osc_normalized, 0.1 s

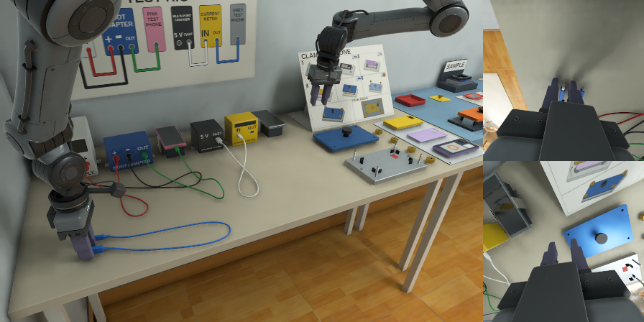R 172 -256 148, 13 -11 -99, -65 -76 -1, 29. L 272 554 17, 0 0 -100, 79 -61 0, 22. Base. Camera -297 722 543, 54 -66 -52, -77 -64 1

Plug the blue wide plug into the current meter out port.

[0.000, 0.000, 0.000, 0.000, 0.000, 0.000, 0.39, 0.000, 0.000, 0.000, 0.000, 0.000, 0.000, 1.00, 0.000, 0.000, 0.000]
